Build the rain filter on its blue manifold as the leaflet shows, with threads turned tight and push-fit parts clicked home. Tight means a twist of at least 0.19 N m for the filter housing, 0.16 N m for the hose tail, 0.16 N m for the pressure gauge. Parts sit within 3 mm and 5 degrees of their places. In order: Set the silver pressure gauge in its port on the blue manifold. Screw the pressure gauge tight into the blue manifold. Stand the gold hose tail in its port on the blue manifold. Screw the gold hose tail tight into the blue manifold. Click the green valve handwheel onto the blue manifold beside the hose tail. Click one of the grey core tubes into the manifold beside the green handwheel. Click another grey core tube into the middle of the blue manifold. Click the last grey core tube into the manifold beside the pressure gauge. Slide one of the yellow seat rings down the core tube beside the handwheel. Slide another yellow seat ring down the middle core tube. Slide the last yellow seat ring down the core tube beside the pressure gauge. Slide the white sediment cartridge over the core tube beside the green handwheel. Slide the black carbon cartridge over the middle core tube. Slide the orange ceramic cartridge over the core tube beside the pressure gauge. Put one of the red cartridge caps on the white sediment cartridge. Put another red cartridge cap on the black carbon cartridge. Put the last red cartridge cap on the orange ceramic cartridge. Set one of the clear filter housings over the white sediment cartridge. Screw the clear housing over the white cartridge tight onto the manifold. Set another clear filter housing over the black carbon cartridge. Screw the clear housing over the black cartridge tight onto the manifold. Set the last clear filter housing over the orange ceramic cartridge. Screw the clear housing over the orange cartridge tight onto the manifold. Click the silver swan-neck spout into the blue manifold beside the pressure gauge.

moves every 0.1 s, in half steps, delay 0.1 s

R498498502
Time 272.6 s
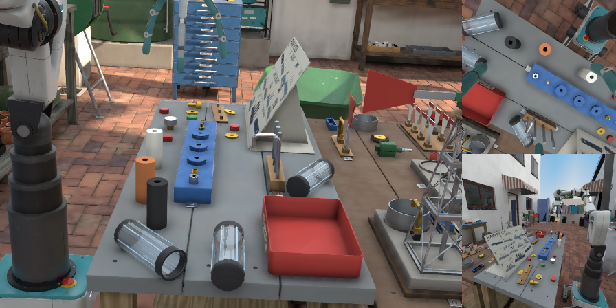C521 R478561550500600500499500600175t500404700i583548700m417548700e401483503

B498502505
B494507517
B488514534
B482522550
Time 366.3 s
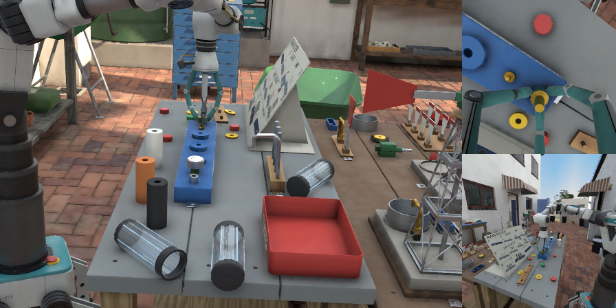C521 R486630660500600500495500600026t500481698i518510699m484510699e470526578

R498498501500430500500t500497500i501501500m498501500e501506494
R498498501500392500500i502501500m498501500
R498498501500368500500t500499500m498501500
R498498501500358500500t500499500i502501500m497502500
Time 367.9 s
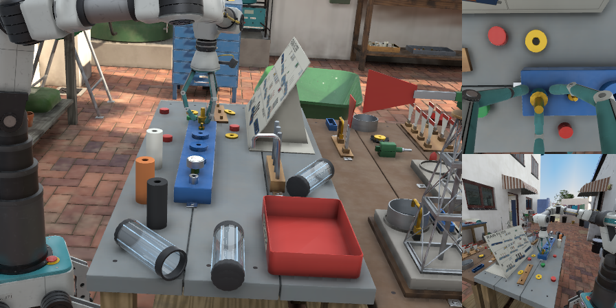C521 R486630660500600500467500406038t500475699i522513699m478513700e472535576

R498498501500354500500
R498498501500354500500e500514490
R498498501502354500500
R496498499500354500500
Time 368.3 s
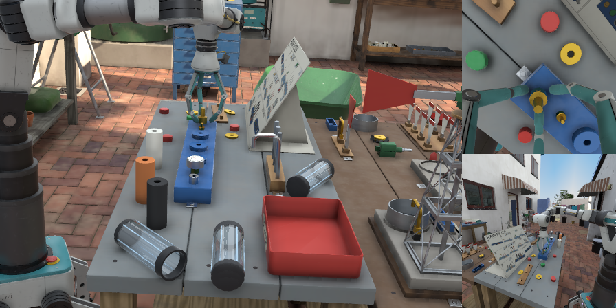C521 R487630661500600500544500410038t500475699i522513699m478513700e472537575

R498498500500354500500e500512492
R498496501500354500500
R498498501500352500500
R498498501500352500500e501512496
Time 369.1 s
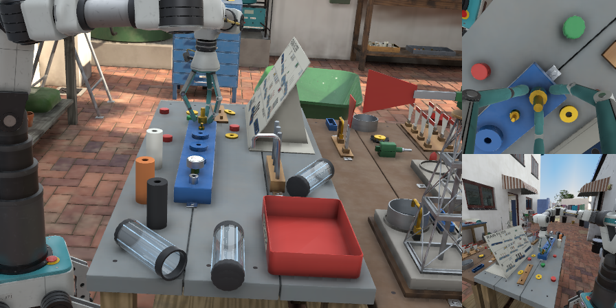C521 R487629660500600500589500546038t500475699i522513699m478513700e472540574

R498498501500420500500
hold
R498498501500486500500
hold
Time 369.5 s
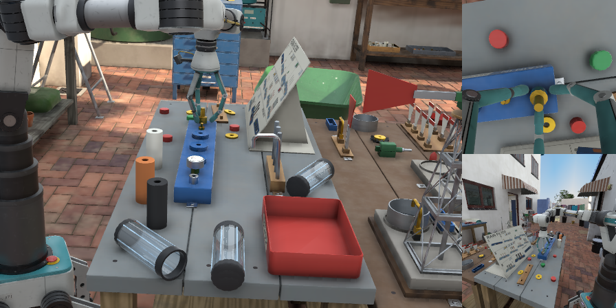C521 R487630661500600500560500580038t500475699i522513699m478513700e472541574

hold
hold
R496498499500502500500t500502500i498499500m503498500
Rt500508500i493496500m507496500
R496498499500504500500t500512500i490494500m511494500
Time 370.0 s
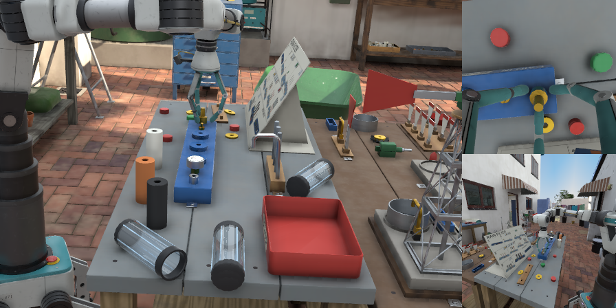C521 R487630660500600500560500580035t500476699i521512699m480512700e472541574

R498498501500512500500t500511500i490494500m509495500
R498498501500548500500t500503499i495497498m505497498
R500498502500590500500t500507496i489493495m511493495
R498498501500622500500t500513494i482490492m517489492e500494502
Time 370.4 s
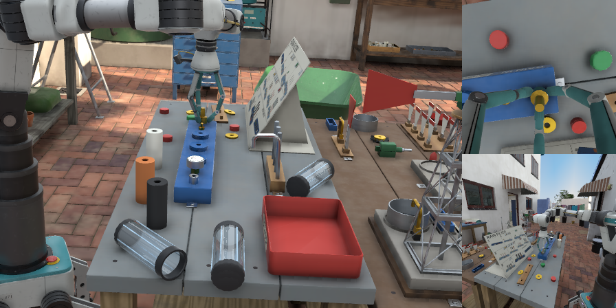C521 R486630660500600500569500572023t500482700i517509700m485509700e472541574

R498496501500638500500
R498496501498644500500t500514495i481491493
R498496501500646500500m516490493
R498496501500648498500e499490504
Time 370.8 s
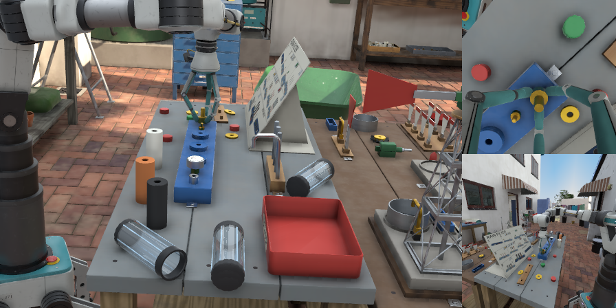C521 R486630660499600500600501507022t500482699i516509699m486508699e472539574

R500496502500648498500
R500496502500648500500t500516495i480490492m519489492
R500496502500646500500t500518494i478488491m522488491
R500496502500646500500m522488490e498488500
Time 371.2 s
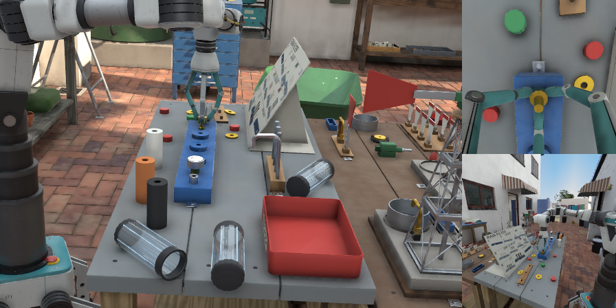C521 R486630660500600500574500433021t500482699i515509699m485508699e472538575

R500496502500646500500i479488491
R500496502500648500500
R500496502500648500500
R500496502498648500500e498488500
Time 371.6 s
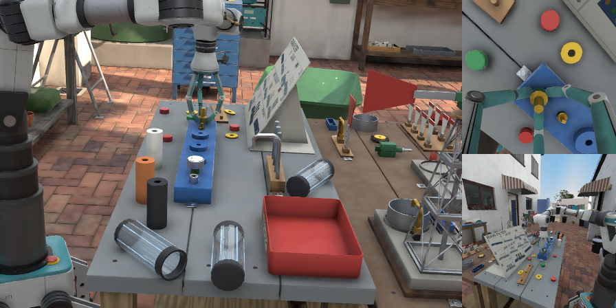C521 R486630660500600500505500400021t500483698i515509699m485508699e472536575

R500494500498648500500
R500494500498646500500
R500496500500646500500e498488501
R500496500500646498500
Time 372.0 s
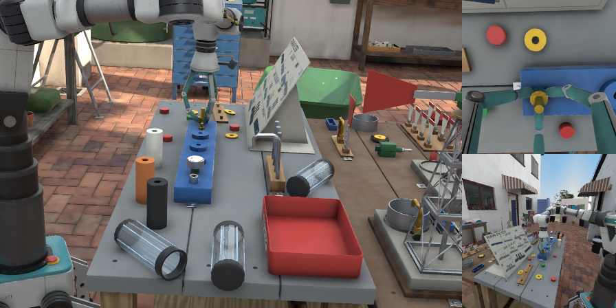C521 R486630661499600500432499427021t500483698i515509699m486508699e472534576

R500496500500648498500
R500496500500648500500e498486501
R500496500500648500500t500516495i479486491m522486490
R500494500500648500500
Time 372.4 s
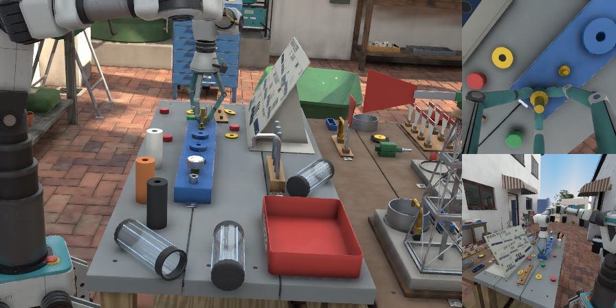C521 R486630661500600500400500498021t500483698i515510699m486509699e471531576

R500494500498646500500
R500496500498646500500e499482506
R498496500500646500500
R498496500500648500500
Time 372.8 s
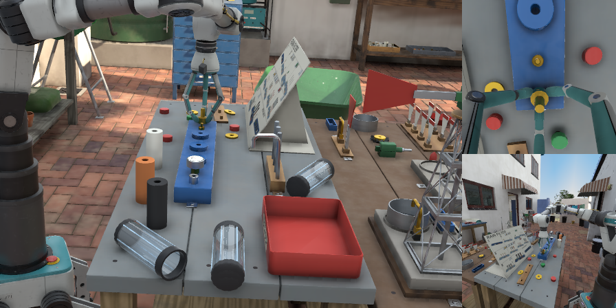C521 R486630661500600500428500570021t500483698i516509699m486509699e471529578

R498496500500640500500i477487490e496482507
R498496500500604500500
hold
hold
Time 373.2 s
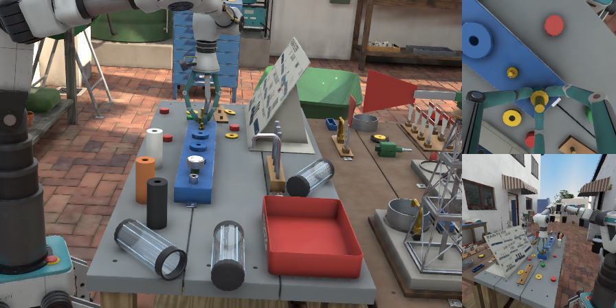C521 R486630661500600500490500599021t500483698i516509699m486508699e470526578

hold
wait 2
Rt500508498i488493496m511493496
R498494500498498500500t500499500i500500501m501500500
Ri501500500m499500500
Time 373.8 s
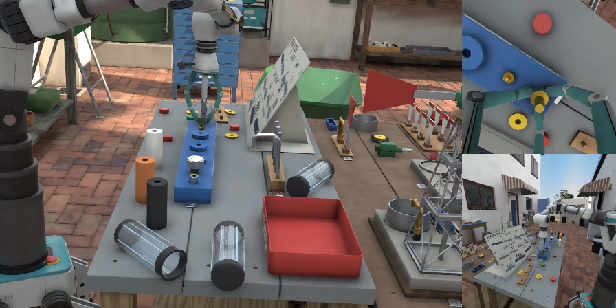C521 R486630661500600500495499600022t500483699i516509699m486509699e470526578

R498496501500488500500t500498500i501501500m499501500
R498496501500454500500t500498500i501500499m498500500
R498498501500414500500t500498500i502501500m498501500
R498498501500382500500t500495500i504502500m495503500
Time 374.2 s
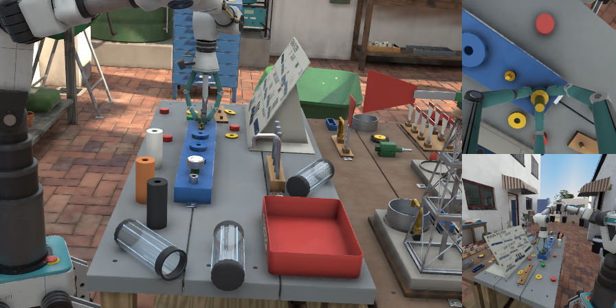C521 R487630660500600500483500599027t500480699i518511700m484510699e470527578

R498498501500366500500m495503500
R498498500500360500500e504518493
R496498501500358500500t500499501
R496498501500358498500m499500500
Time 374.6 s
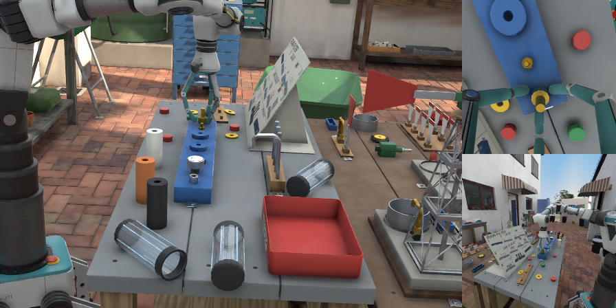C521 R487630660499600500423500564037t500475699i522512700m479513700e471530577

R498498501500358498500
R498496500500360498500
R498498500500360500500e502516492
R498498501500360500500
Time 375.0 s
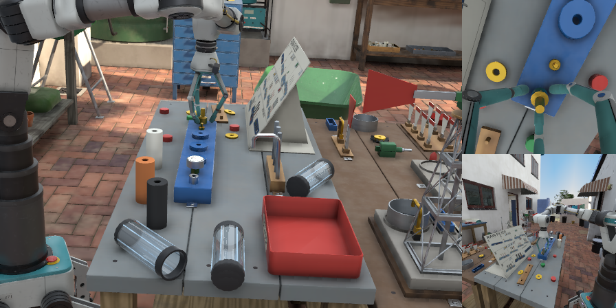C521 R487630660500600500400500492037t500475700i522513700m478513700e471533576

R498498501500358500500
R498496501500358500500
R498496501500358500500e501514494
R498498501500358500500
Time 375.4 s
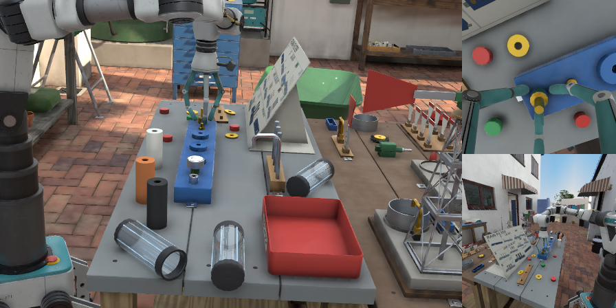C521 R487630660500600500434500425037t500475700i522513700m478513700e472535576

R498498501500358500500
R498498501500358500500
R498498500500358498500e501512496
R498498501500358498500
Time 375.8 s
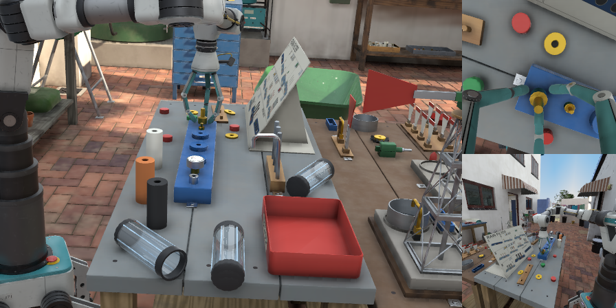C521 R487630660500600500505500400037t500475700i522513700m478513700e472537575

R496498501500366500500
R496498501500402500500
R498498501500444500500
hold
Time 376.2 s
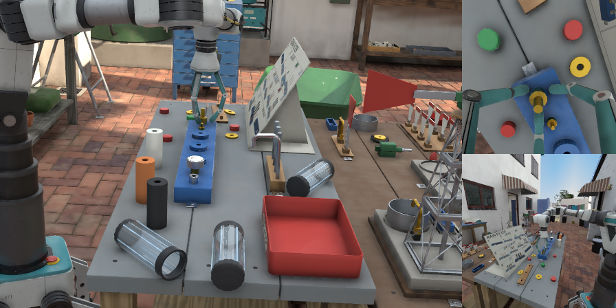C521 R487630660500600500565500424037t500475700i522513700m478513700e472538575

hold
R498498500500498500500
R498498500
hold
